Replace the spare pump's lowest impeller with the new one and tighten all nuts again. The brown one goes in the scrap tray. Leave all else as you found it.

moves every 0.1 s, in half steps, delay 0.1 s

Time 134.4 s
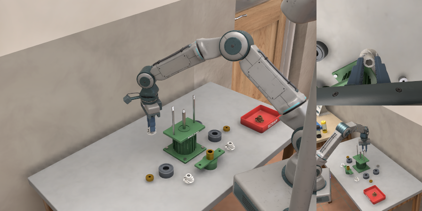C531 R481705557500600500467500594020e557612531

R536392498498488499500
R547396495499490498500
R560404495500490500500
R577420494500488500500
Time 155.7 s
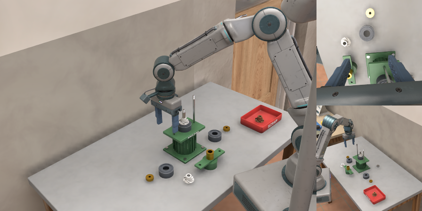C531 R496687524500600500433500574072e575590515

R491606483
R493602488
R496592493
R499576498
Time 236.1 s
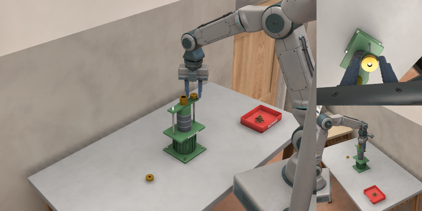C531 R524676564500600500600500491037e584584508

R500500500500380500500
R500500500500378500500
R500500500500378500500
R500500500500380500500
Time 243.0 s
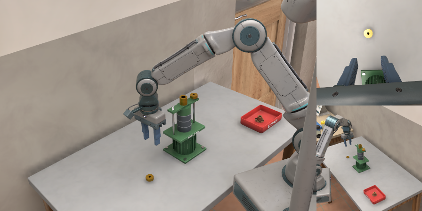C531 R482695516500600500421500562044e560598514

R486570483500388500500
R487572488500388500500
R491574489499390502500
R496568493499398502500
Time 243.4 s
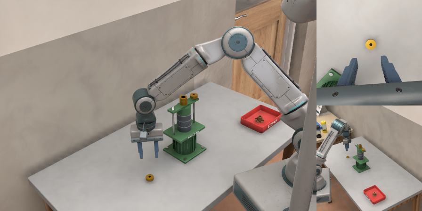C531 R479710512501600500401501487044e554607522

R497560495499410502500
R496548499502428501500e486542531
R499536502502448501500e491534524
R500518500500472500500e496518513
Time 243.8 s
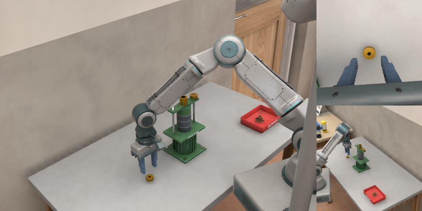C531 R478723511500600500429500430044e550617529

Re499504504
hold
hold
R500514500
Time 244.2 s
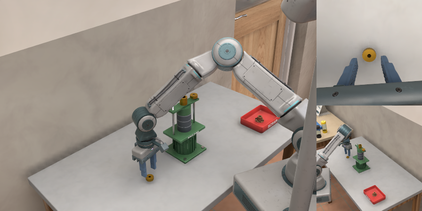C531 R478725511500600500438500422044e549619531

R500528500
R500532500
R500526500
R500522500
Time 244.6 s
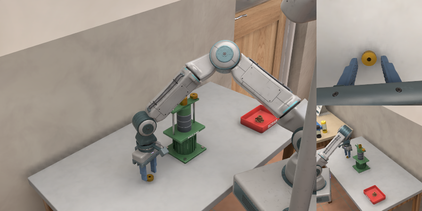C531 R478730511500600500438500422044e547622531

R500518500
hold
hold
R500500500499500502460
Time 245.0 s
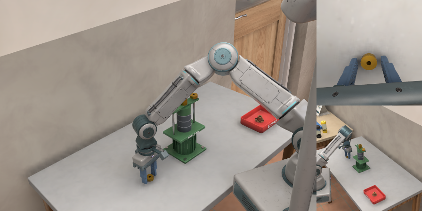C531 R478733511500600500438500422044e546623532

R500500500500500500460
R502500501500500500471
R500500500
R500494500
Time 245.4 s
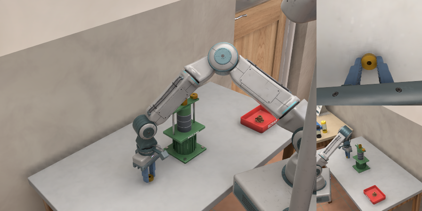C531 R478733511500600500438500422027e546623532

R499474502
R501446502
R505418504
R508400509
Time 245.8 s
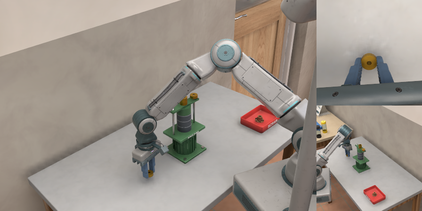C531 R478726511500600500438500422027e548621531

R511392514
R515392519
R521394527
R526398533
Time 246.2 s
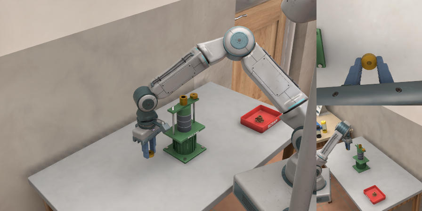C531 R480704514500600500438500422027e557610530

R530402538
R535406544
R539410551
R543416559
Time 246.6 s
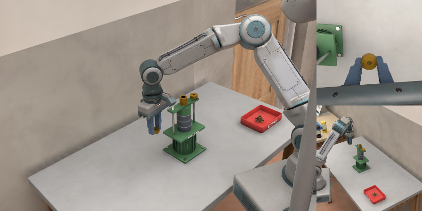C531 R487684523500600500438500422027e569601529

R548426564
R551436567
R551456567
R546476562
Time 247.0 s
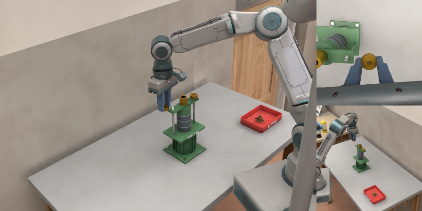C531 R496669536500600500438500422027e581594529

R534502548
R519518527
R507518511
R503508503
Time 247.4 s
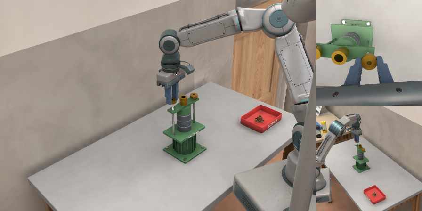C531 R503670544500600500438500422027e587593531

hold
hold
R498504501500498500500
R498508501
R499518502
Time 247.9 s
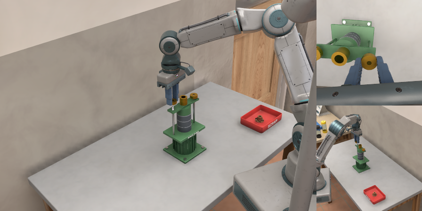C531 R503671544500600500438500422027e587593531

R500524500
R501524498
R500520500
R500510500
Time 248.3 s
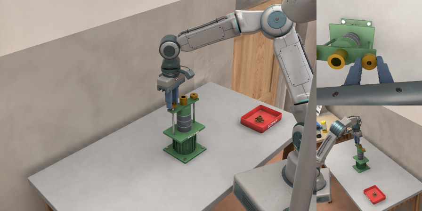C531 R503675544500600500438500421027e587594532

hold
hold
R500506500500548500500
R500506500500594500500
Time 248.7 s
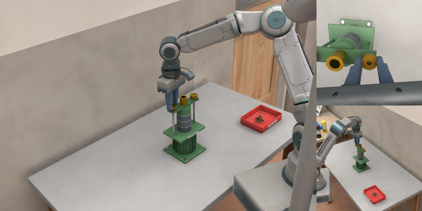C531 R503676544500600500438500421027e586595532

R500506500500618500500
R500506500500620500500
R498506499500620500500
R498506499500620500500
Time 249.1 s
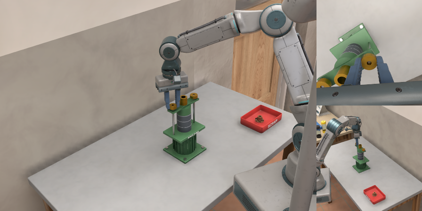C531 R503676544500600500402500482027e585591526

R498506499500622500500
R496506499500622500500
R496506499500622500500
R496506499498620499500
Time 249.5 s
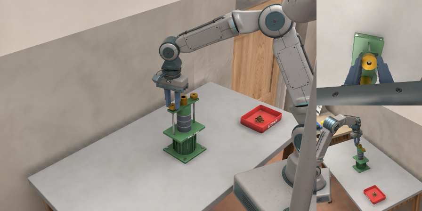C531 R503675544500600500422500562027e582589519

R496506501498620499500
R494506500500620500500
R494506500500622500500
R494506500500622500500
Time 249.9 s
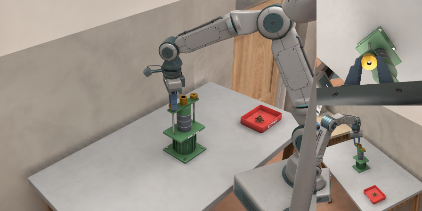C531 R503675544500600500494500600027e580587514

R493508502500620500500
R493508502500620500500
R495508503500622500500
R495508503500622500500
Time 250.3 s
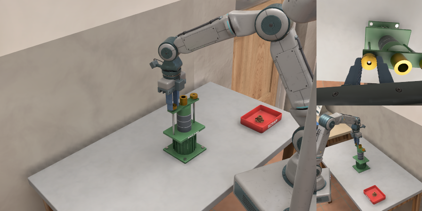C531 R503675544500600500571500571027e578587510

R495508503500620500500
R495508503500620500500
R497508503500622500500
R497508503500622500500
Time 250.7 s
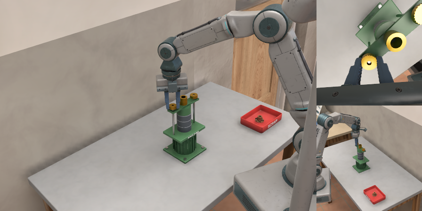C531 R503675544500600500600500494027e576586506

R497506503500620500500
R497506503500620500500
R499506504500622500500
R499504502500614500500
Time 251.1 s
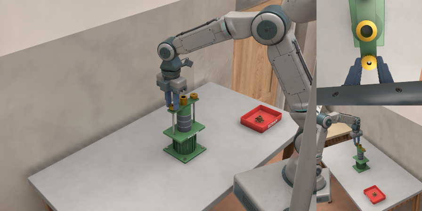C531 R503675544500600500562500421027e574586503

R499504502500574500500
R499504502500532500500
hold
hold
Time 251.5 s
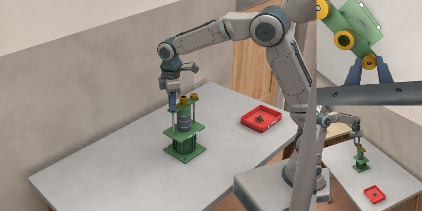C531 R503675544500600500512500401027e573586501

R499504502500500500510
hold
hold
hold
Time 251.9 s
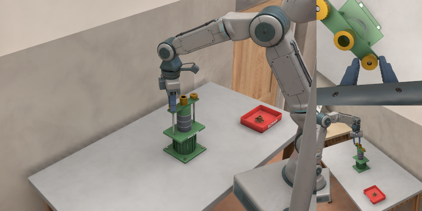C531 R503676544500600500512500401037e573586501

R501498498500492500500
R500500500500452500500e509500513
R500500500500408500500
R501498502500384500500
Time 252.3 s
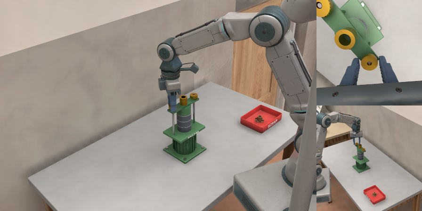C531 R502676544500600500524500403037e573586502

R500498500500380500500
R500500500500380500500
R500500500500380500500
R502500501500380500500
